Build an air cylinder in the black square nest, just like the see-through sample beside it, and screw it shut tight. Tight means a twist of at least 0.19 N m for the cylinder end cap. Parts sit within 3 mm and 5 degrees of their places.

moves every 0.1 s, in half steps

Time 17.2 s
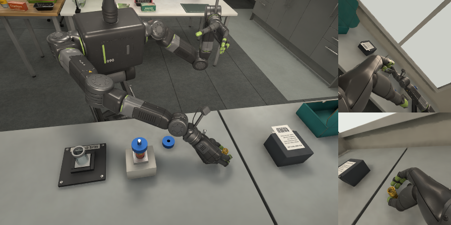C547 R567661348573563528536500407031t515524624i524570625m506570625r490540566l479539559e449620382 L551592435438517423421492561096t515512623i521394624m504394625r487393622l472396602e562658508

hold
Rt500504500i500496500m500496500
hold
Rt500505500i500496500m500496500
Rt500504500i500496500m500496500
Rt500504500i500496500m500496500
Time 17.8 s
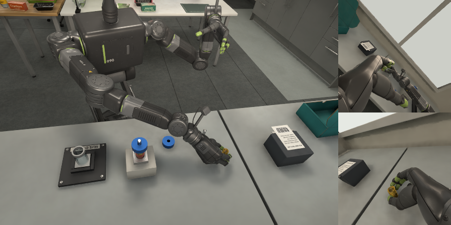C547 R567661348573563528536500407022t515529624i524566625m506565625r490540566l479539560e449620382 L551592435438516423421492561096t515512623i521394624m504394625r487393622l472396602e562658508

Rt500504500i500496500m500496500
Rt500499500i500495500m500501500
Rt500503499i500499500m500499500
Rt500506498i499499499m500498499r500500497l500500498
Rt500507498
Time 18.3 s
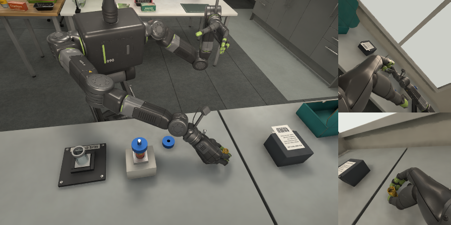C547 R567661348573563528536500407019t515529624i524564626m506564625r490540565l479539559e449620382 L551592435438516423421492561096t515512623i521394624m504394625r487393622l472396602e562658507

R496494503t500507499i499497499m500497499r500500497l501500497
R496488503t500506499r500500497
R494474504r500500497l501501498e496498494
R491460505l500500498e487496490
R487452509e481492484
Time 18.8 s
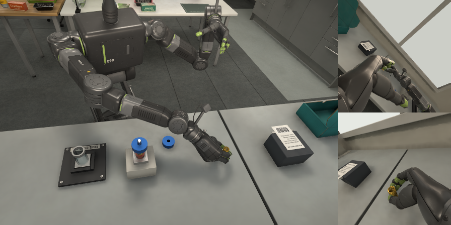C547 R567658348573563528536500407018t515530624i523564625m506563625r490540561l479540556e447619380 L551592435438516423421492561096t515512623i521394624m504394625r487393622l472396602e562658507

R482448516r500501498l500501498e475484479
R482460516
R487478509
R494492504
hold
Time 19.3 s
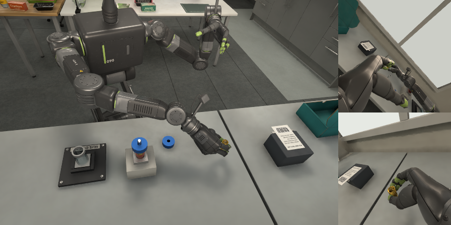C547 R564650351573563528536500407018t515530624i523564625m506563625r490541559l479541554e443616377 L551592435438516423421492561096t515512623i521394624m504394625r487393622l472396602e562658507

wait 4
R497496501
hold
hold
hold
R483472512497490501500
R467446522496478503500
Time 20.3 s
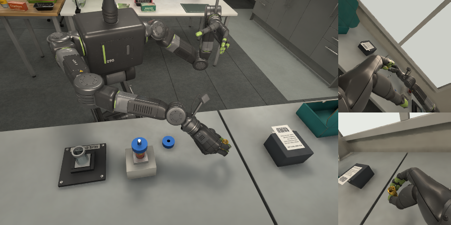C547 R564649351572563529538500407018t515530624i523564625m506563625r490541559l479541554e442615376 L551592435438516423421492561096t515512623i521394624m504394625r487393622l472396602e562658507

R449424533498468504500
R438424541500462504500
R439444544498466504500
R445470540498470504500
R459498531498476504500
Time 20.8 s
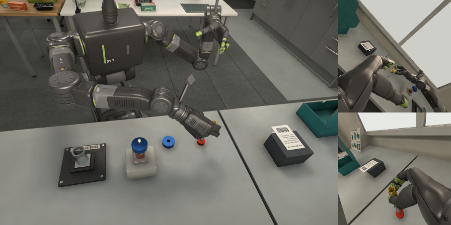C547 R552635360561566544559499419018t515530624i523564625m506563625r490541559l479541553e428610369 L551592435438516423421492561096t515512623i521394624m504394625r487393622l472396602e562658507

R473510520499482502500
R486512511501488503500
hold
hold
hold
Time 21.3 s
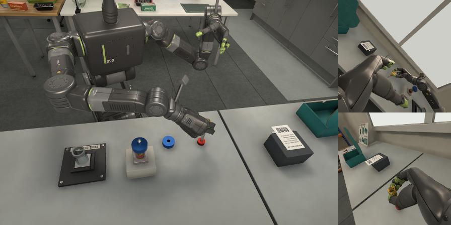C547 R547637364554567551568501426018t515530624i523564625m506563625r490541559l479541553e426612368 L551592435438516423421492561096t515512623i521394624m504394625r487393622l472396602e562658507

Rt502505499
R496500498501500498500
R496506498500500496500
R496512498
R497518501
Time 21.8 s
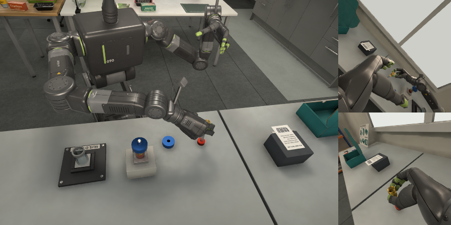C547 R547638363556566551568500426018t516530624i523564625m506563625r490541559l479541553e425614367 L551592435438517423421492561096t515512623i521394624m504394625r487393622l472396602e562658507

R499526502
R499538502t499506498
R497548501
R496554500
R498550499
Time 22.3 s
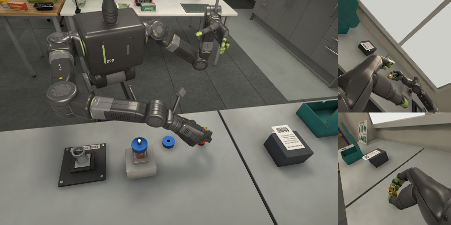C547 R547650363555566551568500426018t515530624i523564625m506563625r490541559l479541553e425619367 L551592435438517423421492561096t515512623i521394624m504394625r487393622l472396602e562658507

R498544499
R497534501
R497526501
R497516501
hold
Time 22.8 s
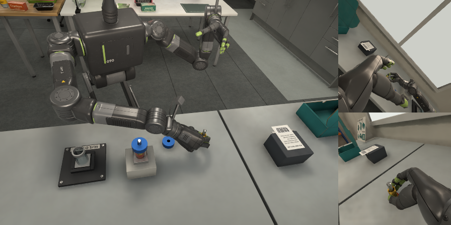C547 R547658363556566551568499426018t515530624i523563625m506563625r490541559l479541553e425624368 L551592435438517423421492561096t515512623i521394624m504394625r487393622l472396602e562658508

hold
Rt501504499i500498499
Rt500501500i500499500m500499500
Rt500499500i500501500m500501500
Rt499499500i500502500m500502500
Rt500498500i500502500m500502500
Rt500498500i500503500m500503500
Rt500496500i500504500m500505500
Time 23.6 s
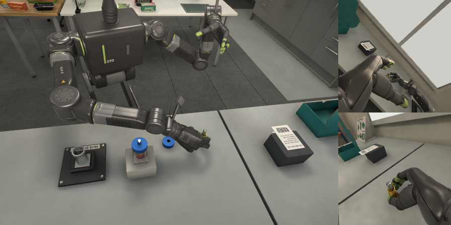C547 R547658363555566551568500426024t515527624i524567625m506566625r490541559l479541553e425624368 L551592435438516423421492561096t515512623i521394624m504394625r487393622l472396602e562658507

Rr500500502l500499502
Rr500500504l500498503
Ri500501500
R497496501499500502500t500499500r500500503l501499503
R499488502489496508500l500500502
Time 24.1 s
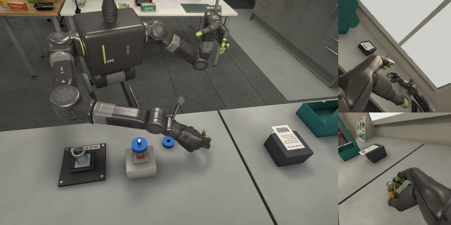C547 R547658363555567550568500426030t515524624i524569625m506570625r490541563l479539557e425624368 L551592435438516423421492561096t515512623i521394624m504394625r487393622l472396602e562658507

R501480503480490515500r500500502
R500474504473488520500r500500502l500500502
R500476504472488522500
R501476503472486522500
R501480503472486522500r500499501
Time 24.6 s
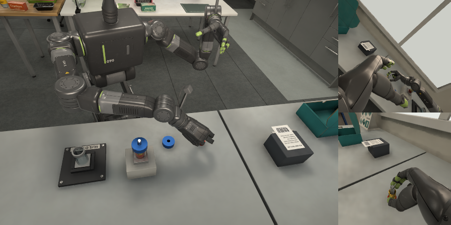C547 R547653363536585538576496435031t515524624i524570625m506570625r490541565l479539560e431615370 L551592435438516423421492561096t515512623i521394624m504394625r487393622l472396602e562658507

R502480505472486522500
R501482507472486522500
R502482505472488522500
R502484505473488520500
R502486505473486520500
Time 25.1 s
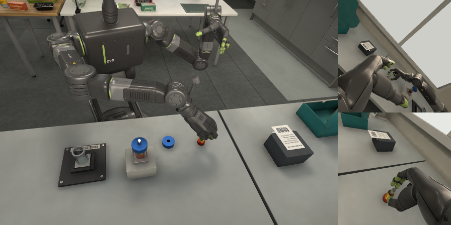C547 R548650364518596521583497444031t515524624i524570625m506570625r490540566l479539560e439606375 L551592435438516423421492561096t515512623i521394624m504394625r487393622l472396602e562658507

R502488505472486522500
R502490505472486522500
R502492505474488518500e532490526
R498494504483492512500e519502516
hold
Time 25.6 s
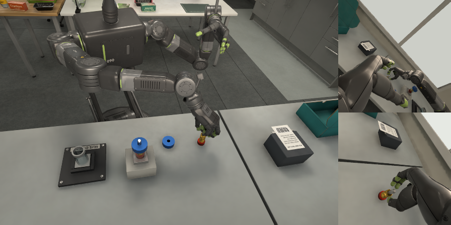C547 R548649364501600501588500453031t515524624i524570625m506570625r490540566l479539560e447602381 L551592435438516423421492561096t515512623i521394624m504394625r487393622l472396602e562658507

R496498500497500501500
hold
hold
hold
R500496500t500504500i500496500m500496500
Ri500498500m500498500r500500499l500500499
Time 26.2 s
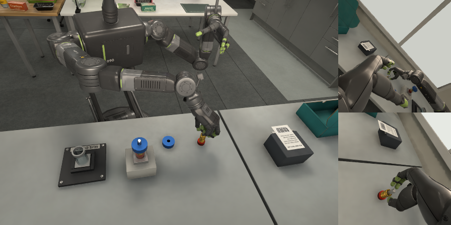C547 R548649364500600499588500453027t515526624i524568625m506568625r490540566l479539560e447602381 L551592435438516423421492561096t515512623i521394624m504394625r487393622l472396602e562658507

Rt500501500m500498500r499500500l501500500
Rt500501500i500499500m500499500
Rt500504499i500497499m500497499r500501499l500500499
Rt500501500i500499500m500499500r500501500l500500501
Rt500504499i500498500m500498499r500500499l500500499
Rt500502501i500497501m500496501r500500501l500500501
Ri500496500m500496500
Rt500502501i500495500m500496501
